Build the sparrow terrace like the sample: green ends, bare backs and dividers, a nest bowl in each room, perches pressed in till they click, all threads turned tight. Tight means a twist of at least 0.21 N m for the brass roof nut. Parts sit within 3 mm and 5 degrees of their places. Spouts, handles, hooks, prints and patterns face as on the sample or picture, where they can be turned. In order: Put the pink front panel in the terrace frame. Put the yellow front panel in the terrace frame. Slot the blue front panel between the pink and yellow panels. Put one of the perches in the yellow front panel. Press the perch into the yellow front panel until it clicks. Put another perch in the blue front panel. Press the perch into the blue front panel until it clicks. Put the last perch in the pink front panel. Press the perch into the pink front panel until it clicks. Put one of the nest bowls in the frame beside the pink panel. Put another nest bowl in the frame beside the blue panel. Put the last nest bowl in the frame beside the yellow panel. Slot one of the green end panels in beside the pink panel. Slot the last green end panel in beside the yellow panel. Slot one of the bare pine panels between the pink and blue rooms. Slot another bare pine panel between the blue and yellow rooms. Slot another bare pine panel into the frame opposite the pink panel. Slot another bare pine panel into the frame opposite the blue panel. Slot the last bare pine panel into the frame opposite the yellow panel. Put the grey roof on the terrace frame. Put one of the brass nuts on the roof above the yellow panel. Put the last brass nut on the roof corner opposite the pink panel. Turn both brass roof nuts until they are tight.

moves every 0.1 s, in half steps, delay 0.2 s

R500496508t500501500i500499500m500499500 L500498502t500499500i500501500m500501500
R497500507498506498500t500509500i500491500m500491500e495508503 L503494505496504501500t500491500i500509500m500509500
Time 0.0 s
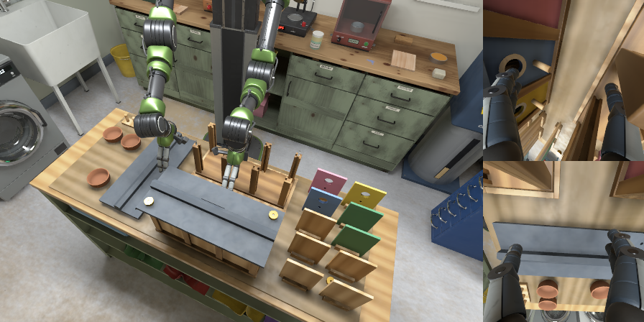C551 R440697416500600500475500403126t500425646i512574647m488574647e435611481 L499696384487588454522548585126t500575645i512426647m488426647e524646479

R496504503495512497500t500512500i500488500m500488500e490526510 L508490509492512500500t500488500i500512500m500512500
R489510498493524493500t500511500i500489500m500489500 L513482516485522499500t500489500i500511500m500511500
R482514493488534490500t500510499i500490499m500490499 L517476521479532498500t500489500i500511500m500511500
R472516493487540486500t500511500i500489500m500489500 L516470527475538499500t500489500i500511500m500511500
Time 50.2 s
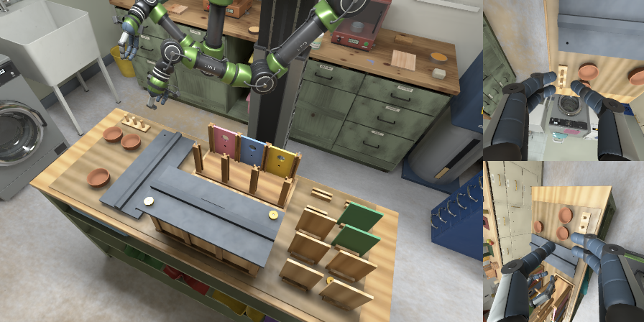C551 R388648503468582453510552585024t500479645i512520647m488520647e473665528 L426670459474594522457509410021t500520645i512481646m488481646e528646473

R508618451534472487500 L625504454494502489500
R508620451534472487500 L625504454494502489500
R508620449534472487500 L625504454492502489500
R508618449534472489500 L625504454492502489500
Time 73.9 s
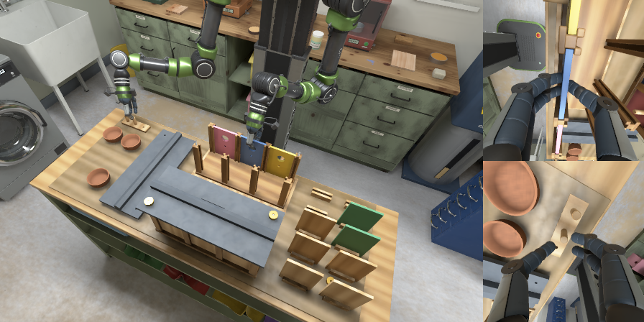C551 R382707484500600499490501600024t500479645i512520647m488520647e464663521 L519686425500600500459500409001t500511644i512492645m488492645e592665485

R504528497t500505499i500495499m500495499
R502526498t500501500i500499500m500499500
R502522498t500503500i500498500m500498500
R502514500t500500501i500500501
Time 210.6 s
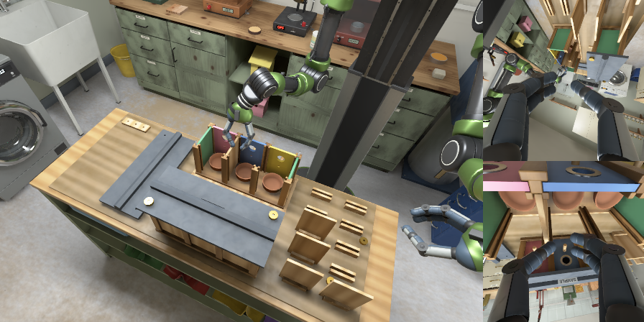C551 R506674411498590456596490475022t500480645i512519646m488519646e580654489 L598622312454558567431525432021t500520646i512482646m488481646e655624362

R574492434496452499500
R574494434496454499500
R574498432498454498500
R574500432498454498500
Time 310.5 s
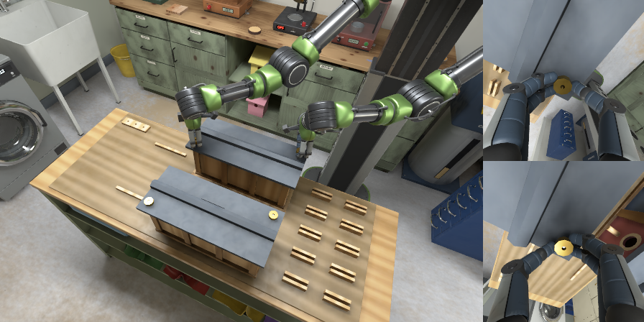C551 R465675416500600500517500401019t500480644i512517646m488516645e543613444 L560674406500600500501500600020t500519644i512482646m488483646e643622417

R505496503
R505496503500500500500 L502498502500500500500
Lt500499500i500501499m500500499
hold
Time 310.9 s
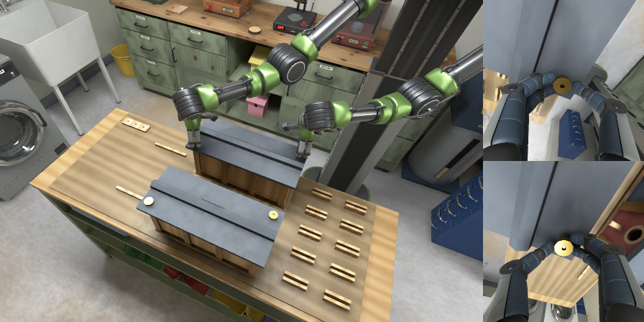C551 R466675416500600500510500401023t500478644i512519646m488518646e542611443 L560674407500600500507500600023t500521644i512480646m488481646e642621416

hold
Lt500499500
Lm500501500
R507496503 Lt500499500
Rt500501500
Lt500499500
hold
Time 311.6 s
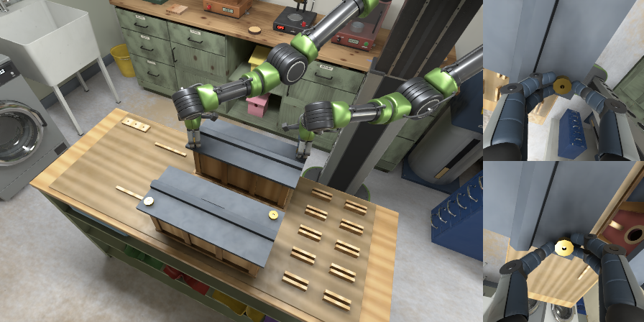C551 R466674416500600500510500401023t500478644i512519646m488519646e542612443 L560674407500600500507500600023t500521644i512480646m488481646e642621416

Lt500498499i500502499
Lm500502499
R502496502500476500500t500501500 L502498502500476500500
R502498502500432500500 L502498502500432500500i500502500m500502500
R502498502500392500500 L502498502500392500500m500502500
R504496501500370502500 L504498501500372502500i500500501
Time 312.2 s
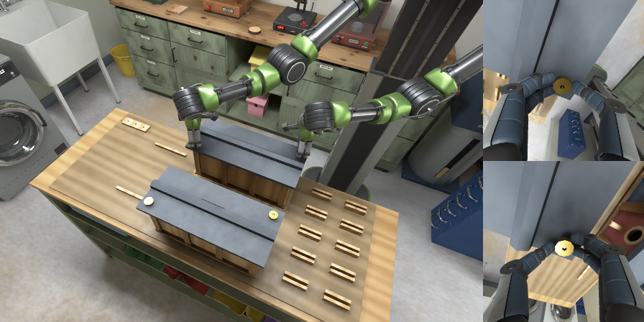C551 R466674416500600500513500401023t500479644i512519646m488519646e542612443 L560674407500600500504500600022t500520644i512481645m488481645e642621416

R504496501500366502500 L504498501500366502500
R502496502500364502500 L502498502500364502500i500499500
R502498502500364500500t500502499 L502498502500364502500
R502498500498364500500 L500498500500364502500t500498500
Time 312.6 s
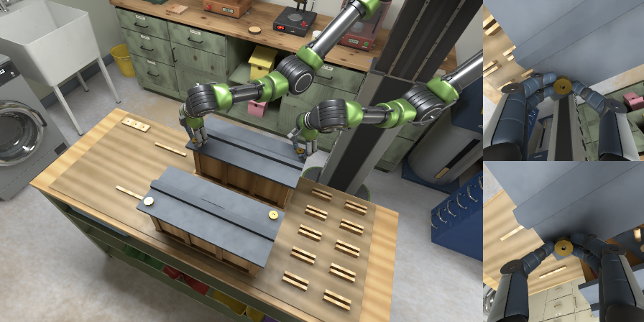C551 R466674416501600500575500433023t500479645i512519646m488519646e552626449 L560674406501600500438500579022t500520644i512481646m488482646e652632420

R500498500498390502500t500501500 L500498500500390502500i500503500m500502500
R502496500499434504500t500506498i500495499m500496499 L500496502498434502500t500493498i500507498m500506498
R502496502500498502500t500512496i500491497m500491497 L504498501498498502500t500488496i500512497m500511496
R505498503500562500500t500509497i500493498m500493498 L505498503500562500500
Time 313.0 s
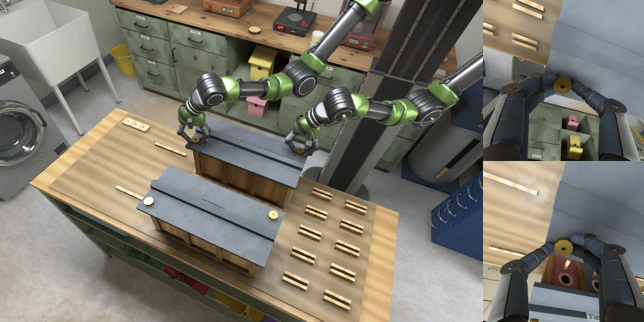C551 R465674416501600500600499507023t500479644i512519646m488519646e558634457 L559674406501600501401500511021t500520644i512481646m488482646e659638425

R505498503500606500500 L504498501500606500500t500488496m500511497
R505498503500628500500t500509497i500494498 L503498504500628500500
R505496503500636502500t500511497i500493498m500493498 L505498503500634500500i500510497
R505496503502638502500t500512496i500491498m500492498 L505498503502636500500
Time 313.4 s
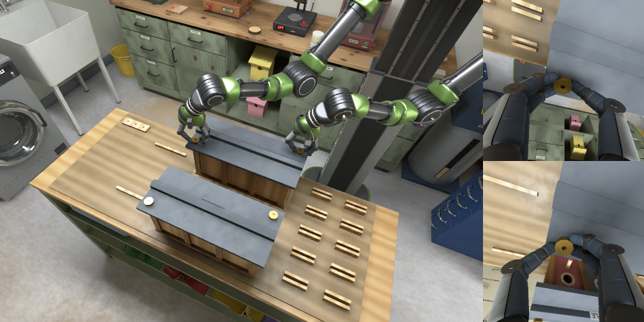C551 R465675416501600500599499486019t500481644i512517645m488516645e558633455 L560674406501600500405501531018t500519644i512483646m488484645e658637424

R505496503502638500500t500513495i500491497 L505498503502638500500
R505496503502638500500t500513495m500491497 L505498503502638500500
R507496505502612500500t500507498i500495499m500496499 L505498503502612500500t500494498i500505498m500505498
R507496505502568500500t500499500i500501500m500501500 L503498504502566500500t500501500i500501500m500501500
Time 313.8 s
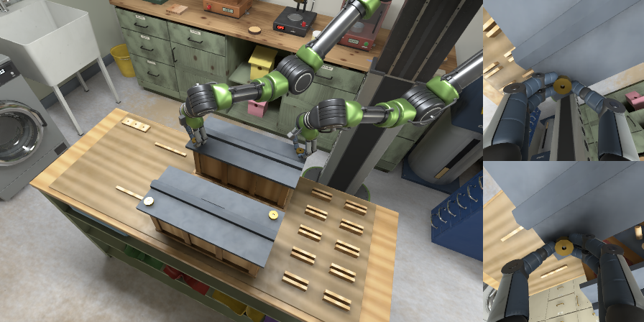C551 R465674416500600499557499418018t500481644i512517646m488516645e550623447 L560674406500600499458501591018t500518644i512483646m488484646e649629418

R505496503502504500500t500498500i500502500m500502500 L502498502502502500500t500502500i500499500m500499500
R504496501500440500500t500498500m500502500 L502498502500438500500t500502500i500498500m500498500
R504496501500394500500 L502498502500392502500
R504496501500372500500 L504498501500370502500
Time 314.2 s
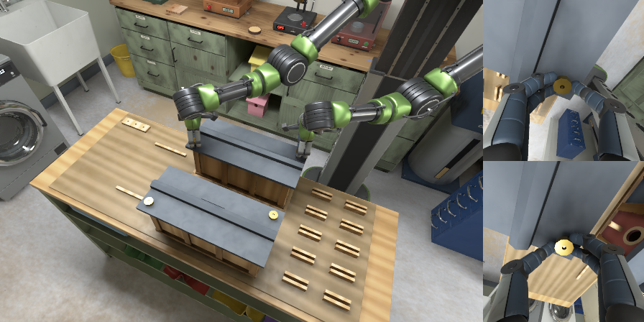C551 R465674416500600500514500401021t500479644i512518646m488517646e543613444 L560674406500600500504500600020t500520644i512482646m488483646e642621416

R504496501500366502500 L502496502500366502500
R502498502500364502500 L502498502500364502500
R502498502500364502500 L500498502500364502500
R502498502500364502500 L502498500500364502500
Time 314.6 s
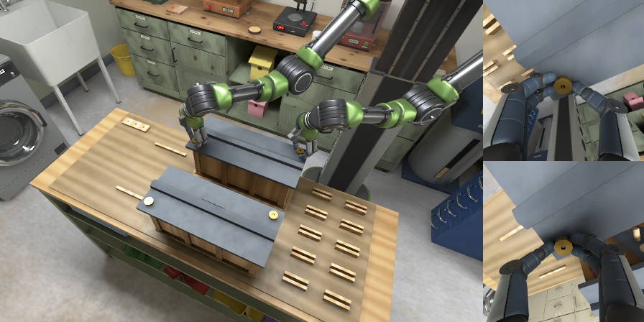C551 R466674416501600499574499433024t500478644i512519646m488518646e552626449 L560674406501600500438501579023t500521644i512480646m488481646e652632420

R500496502500390502500t500499501i500501501m500501501 L500496500498390502500t500502501
R500496502498434502500t500504500i500497500m500497500 L500496502498434502500t500497500i500504499m500504499
R502498502498498502500t500510497i500492498m500493498 L502498502498498502500t500491498i500508498m500508498
R505500503500562500500t500514495i500488496m500489496 L504500501500562500500t500488496i500510497m500510497
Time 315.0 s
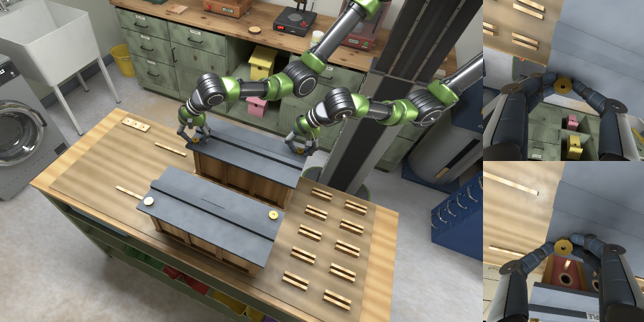C551 R465674416501600500600499507024t500478644i512519646m488519646e558634457 L560674406501600500401501511024t500521644i512480646m488481646e659638425

R504498501500606500500 L504500501500606500500t500489496i500510497m500510497
R504498501500628500500t500513495i500490497m500489497 L504500501500628500500t500489496i500510497
R505496503500636502500m500490497 L505498503502636500500
R505496503502638502500 L505498503502638500500t500488496i500511497m500510497
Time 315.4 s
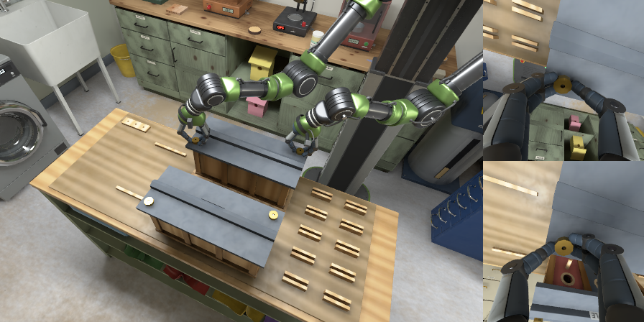C551 R465674416501600500599499486019t500481644i512516645m488516645e557633455 L560674406501600500405501531019t500519644i512483646m488484646e658637424

R505496503502638500500 L505498503502638500500
R505496503502638500500 L505498503502638500500
R505496503502612500500t500507498i500495499m500495499 L505498503502612500500t500494498i500506498m500505498
R505496503504568499500t500501500i500499500m500500501 L503498504504568499500t500501500i500499500m500500499
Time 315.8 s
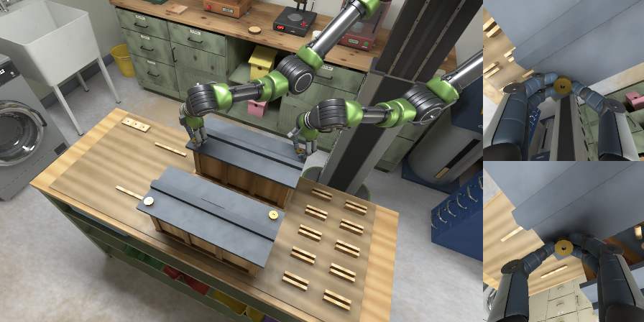C551 R465674416500600499557499418018t500481644i512516646m488516646e550623447 L560674406500600499458501591018t500519644i512483646m488484646e649629418

R505496503502504500500t500498500i500501500m500501500 L503498504502504500500t500502500i500498500m500498500
R504498501500438500500t500498500i500502500m500502500 L502498502500440500500t500502500
R504498501500392500500 L502498502500392500500
R503496504500370500500 L502498502500370500500i500499500
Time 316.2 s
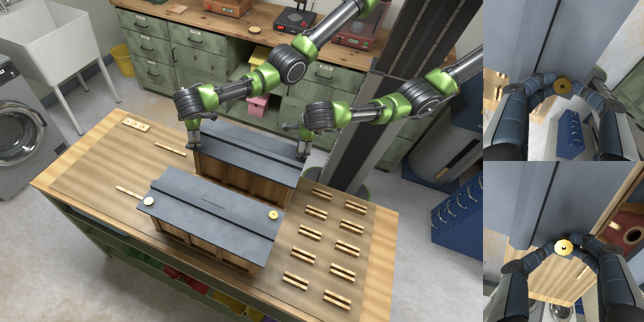C551 R465674416500600500513500401021t500479644i512517646m488517646e543612443 L560674406500600500504500600021t500520644i512482646m488482646e642621416

R503496504500364502500 L504498501500366502500
R502496502500364502500 L502498502500366502500
R502496502500364502500i500502500m500502500 L502498502500364502500
R502498502500366502500 L500498502500364502500
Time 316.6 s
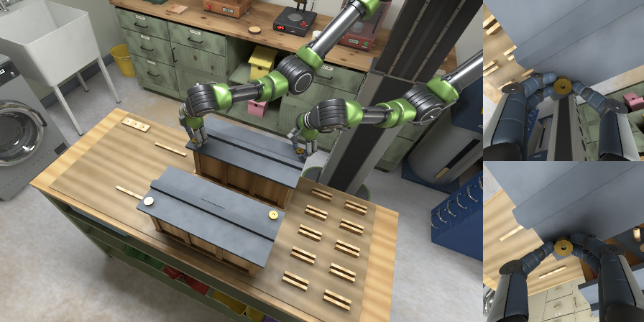C551 R465674416501600499575499433024t500478644i512519646m488518646e552626449 L560674406501600499438501579023t500522644i512481646m488481646e652632420

R500498502498390502500t500500501i500499500m500499500 L500498502501390504500t500501501i500501500
R500498502498434502500t500505499i500494499m500495499 L500498502499434504500t500495499i500506498m500505499
R502496502500496502500t500510497i500490497m500490497 L504498501498498502500t500489497i500511497m500510497
R504498501500562500500t500513495i500488496m500488496 L505498503500562500500t500487495i500512496m500511496
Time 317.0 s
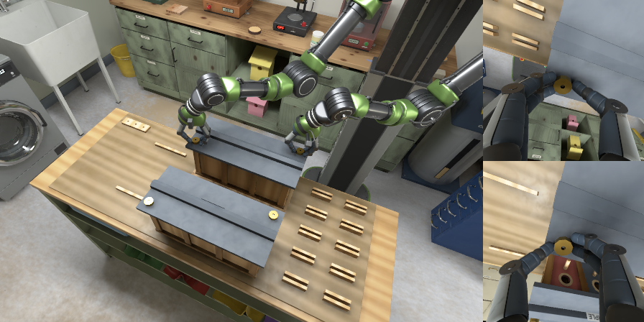C551 R465674416501600500600499507025t500478644i512520646m488520646e558634457 L560674406501600500401501511024t500522644i512481646m488481646e659638425

R504498501500608500500 L503498504500606498500t500490497i500510497m500509497
R502496502500630500500t500508498i500494499m500494499 L503498504500628500500t500492498i500507498m500506499
R503496504500636502500t500510497i500493498m500493498 L503498504500636500500
R503496504502636502500t500511496i500491497m500492497 L505498503502636500500
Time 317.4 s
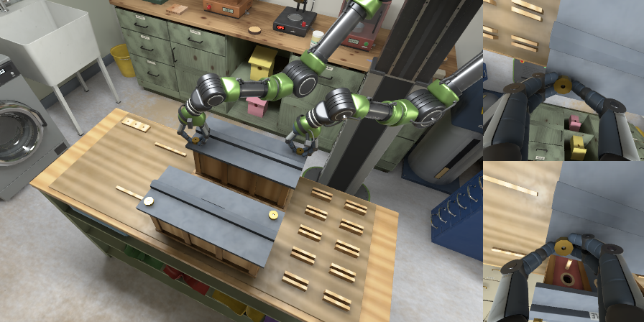C551 R465675416501600500599499486018t500480644i512516645m488516645e557633455 L560674406501600500405501531018t500519644i512483646m488484645e658637424

R505496503502638502500t500513495i500490496m500490496 L505498503502636500500m500507498
R505496503502638500500m500490497 L505498503502636500500
R505496503502612500500t500506498i500495499m500495499 L505498503502612500500t500496499i500504499m500503499
R505494505502568500500t500500501i500500501m500501500 L503498504502568500500t500501500i500501500m500500501
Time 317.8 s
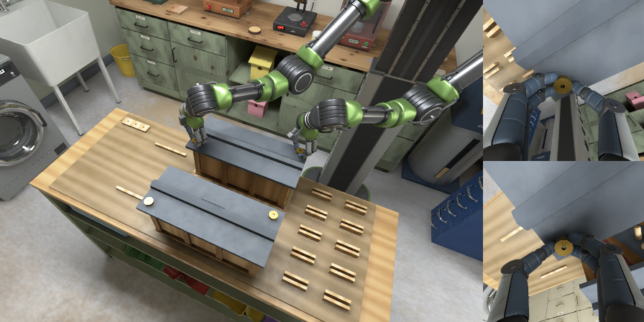C551 R465675416500600499557499418018t500481644i512516646m488516645e550623447 L560674406500600499458501591018t500519644i512483646m488484646e649629418

Rt500498500i500502500m500502500 Lt500502500i500499500m500499500
R505496503t500498500i500502500m500502500 Lt500503500i500498500m500498500
hold
Lt500501500
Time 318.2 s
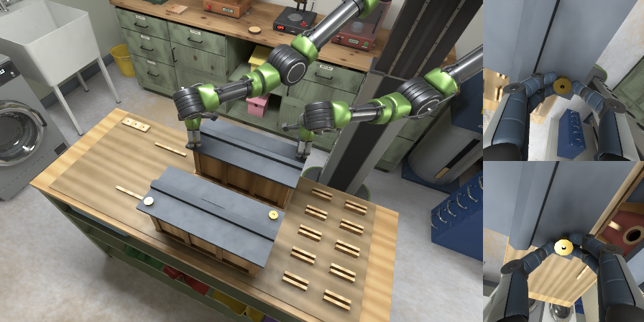C551 R465674416500600500511500401021t500479645i512517646m488517646e542612443 L560674407500600500507500600021t500520644i512482646m488482647e642621416

Lt500499500
Rt500502500 Lm500500499
R504496501500476500500 L504498499500476500500i500500499
R504498501500432500500 L504498499500432500500t500499500
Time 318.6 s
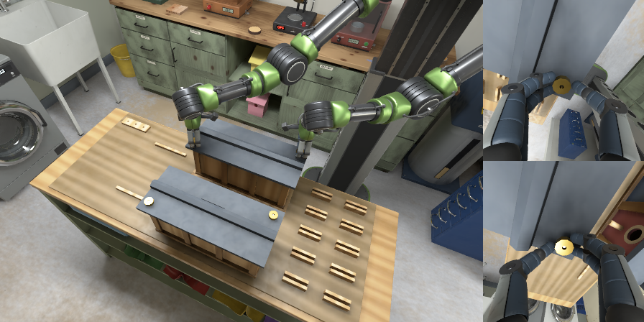C551 R465674416500600500510500401023t500478644i512519646m488518646e542612443 L560674407500600500508500600024t500521644i512480646m488480647e641620416

R504498501500392500500 L504498501500392502500
R505496503500372502500i500500499 L504498501500370502500
R505496503500366502500 L504496501500366502500
R502496502500364502500 L502496502500364502500
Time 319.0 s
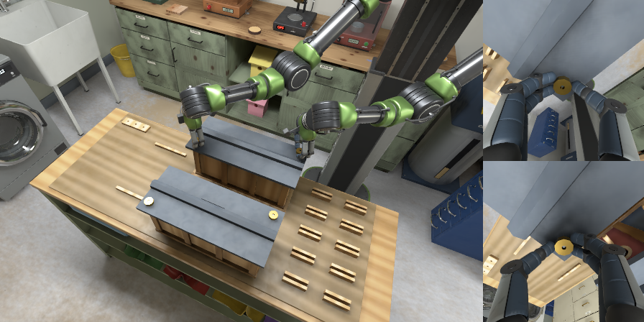C551 R465675416501600499551499414023t500479644i512519646m488518646e547619446 L560674406500600500465500594023t500521644i512480646m488480646e646626417

R500498502500364502500 L500498502500364502500
R500498500500364502500t500502499 L500498500500364502500
R502498502500390502500t500501500i500501501 L500498500500390502500t500502501i500498501m500499501
R502496502498434502500t500506499i500496500m500495499 L502498502498434502500t500497500i500502500m500502500
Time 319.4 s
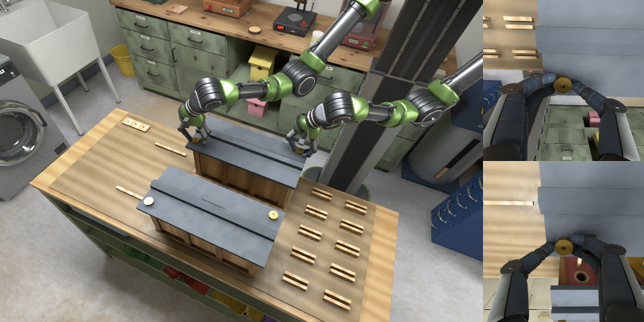C551 R465674416501600500598499479023t500479644i512519645m488518646e556631453 L560674406501600500407501538023t500521644i512480646m488480646e656636423

R503498504498496502500t500512496i500491497m500490497 L504498501498498502500t500492498i500506499m500507499
R505498503500562500500i500491497 L505498503500562500500t500485494i500512496m500512496
R504498501500606500500t500509497i500493498 L504500501500606498500
R504498501500630500500t500510497 L504498501500628500500t500486495i500510497m500510497
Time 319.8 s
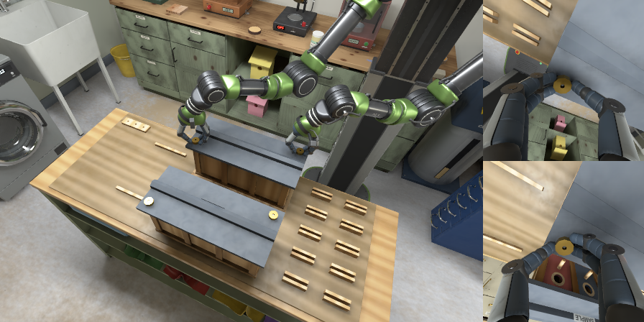C551 R465674416500600500599500511019t500481644i512517645m488517646e559635457 L560674406500600500400500507020t500519645i512482646m488482646e659638426

R505496503500636502500t500511496i500493498m500491497 L504498501500636500500
R505496503502638502500t500513496i500492498m500489497 L505498503502638502500
R505496503502638500500t500514495i500491497m500489496 L504498501502640500500
R505496503502636500500 L504498501502638500500
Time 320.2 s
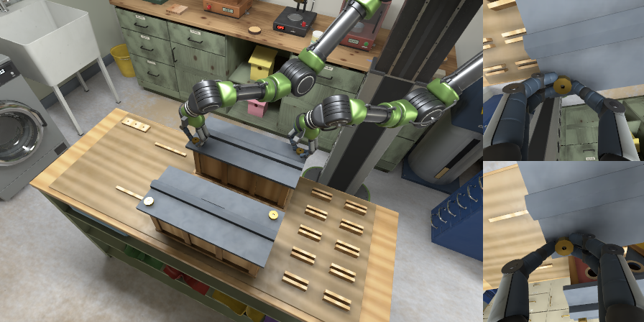C551 R465674416500600499580499440019t500481644i512517645m488517646e555629451 L560674406501600499432501573018t500518644i512483645m488483646e654634421

R505496503502612500500t500507498i500495499m500494498 L504496501504614499500t500493498i500505499m500505499
R505496503502568500500t500499500i500500499m500501500 L505496503504570499500t500499500i500499500m500500501
R503496504502504500500t500498500i500502500m500502500 L504498501502506500500t500501500i500498500m500499500
R502498502500438500500t500498500i500502500m500502500 L502498502500440500500t500502500i500498500m500498500
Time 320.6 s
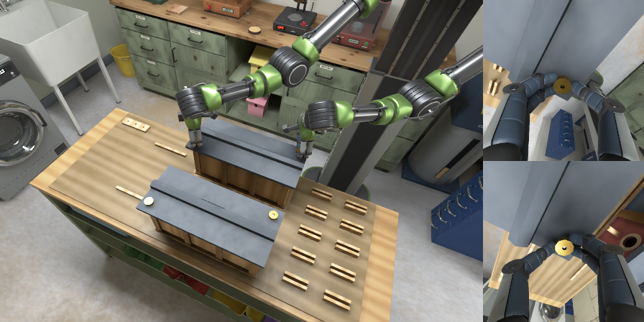C551 R465674416500600499516499401019t500481644i512517646m488517646e544615444 L560674406500600499500501600019t500519644i512483646m488483646e644623417

R502498502500392500500 L502498502500394500500
R504496501500370502500 L502498502500372502500
R504496501500364502500 L504498501500366502500
R502496502500364502500 L504498501500364502500t500499499
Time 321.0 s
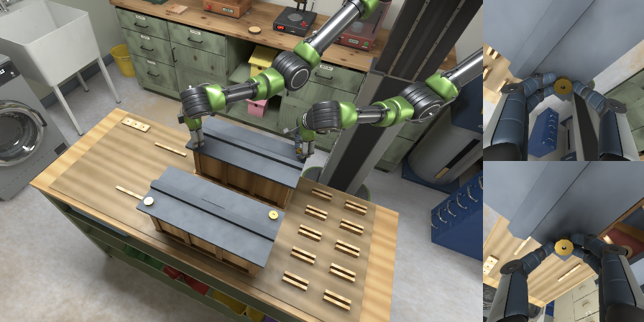C551 R465675416501600500551499414023t500479644i512519646m488519646e547619446 L560674406501600499465501594023t500521645i512481646m488481646e646626417

R502496502500364502500 L502498502500364502500
R502498502500366502500 L500498502500364502500
R502498502498390502500t500499500 L500498500501390504500t500501501
R500496502498434502500t500504499i500497499m500496499 L500496502501434504500t500497500i500503500m500504499
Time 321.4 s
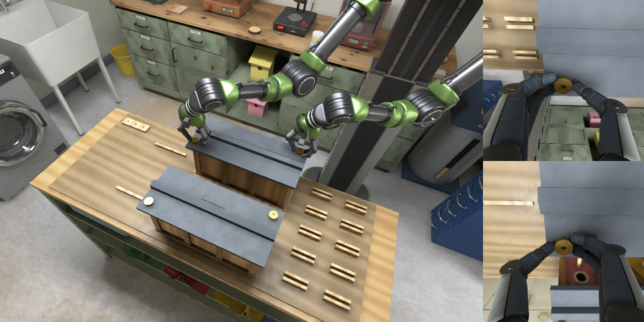C551 R465674416501600500598499479024t500478645i512519646m488519646e556631453 L560674406501600500407501538024t500522644i512481646m488481646e656636423

R502496502498496502500t500510497i500493498m500492498 L504498501500498502500t500491498i500507498m500509497
R502498502500562500500t500514495i500489497m500489496 L505498503500562500500t500486495i500511497m500512496
R504498501500606500500t500508498i500494499m500493498 L505500503500606498500
R502498502500630500500t500508498i500495499 L503498504500628500500
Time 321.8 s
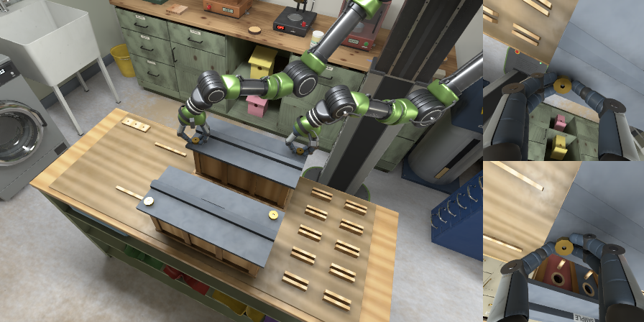C551 R465674416500600500599500511020t500481644i512517645m488517646e559635458 L560674406500600500400500507019t500519644i512482646m488483646e659638426

R505496503500636502500t500509497i500494498m500493498 L505498503500636500500t500491497i500507498m500508498
R505496503502638502500t500511496i500492497m500491497 L505498503500638502500t500489496i500508497m500509497
R505496503502636500500t500513496i500491497m500490497 L505498503502636500500t500493498i500506498m500507498
R505496503502636500500 L504498501502636500500
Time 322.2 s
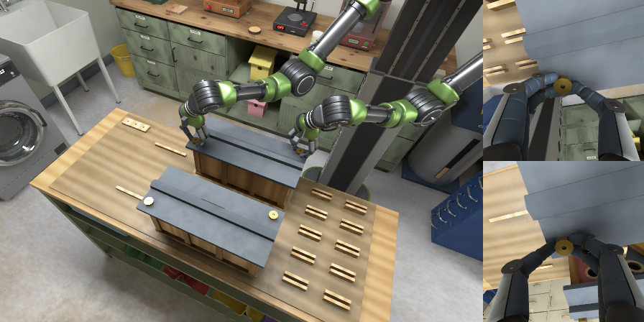C551 R465674416500600499580499439019t500481644i512516645m488517646e554629451 L560674406501600499433501574018t500519644i512483646m488484646e654634421

R505496503502612500500t500506498i500495499m500495499 L505498503502610500500t500496499i500503499m500503499
R505496503502570500500t500499500i500500501m500501500 L505498503502568500500t500499500i500501500m500501500
R505496503502504500500t500498500i500501500m500502500 L503498504502504500500t500501500i500499500m500499500
R502496502500440500500t500498500i500502500 L502498502500438500500t500502500i500499500m500498500
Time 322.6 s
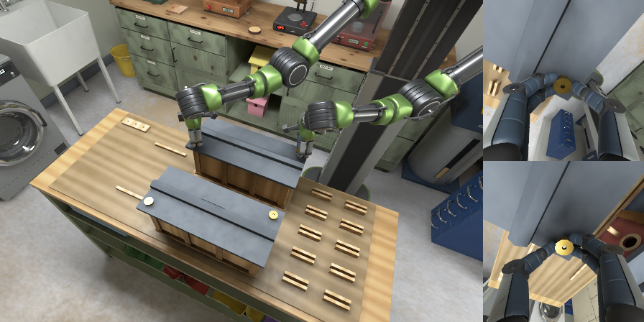C551 R465674416500600499517500401019t500481644i512517646m488517646e544615444 L560674406500600500501500600019t500519644i512483646m488483646e643623417

R504498501500392500500i500501499 L502498502500392500500m500499500
R505496503500372500500 L504498501500370502500i500499500
R505496503500366502500 L502496502500366502500
R503496504500364502500 L502498502500364502500
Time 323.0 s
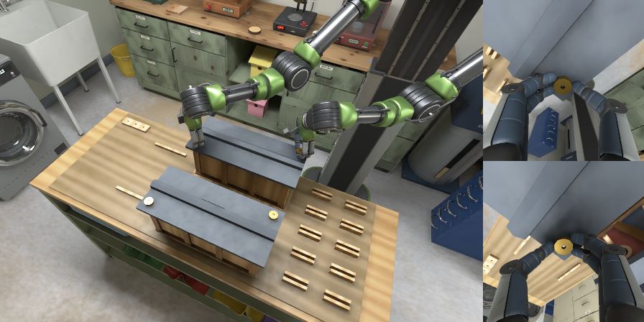C551 R465675416500600499551499414023t500478644i512519646m488518646e547619446 L560674406501600500465501594023t500521644i512481646m488481646e646626417

R502498502500364502500 L500498502500364502500
R502498502500364502500 L502498500498364502500
R500498500500390502500t500498501i500502501m500501501 L500496500498390502500t500501501m500501500
R500498502500434502500t500504499i500498500m500497499 L500496502498434502500t500495499i500505499m500506499
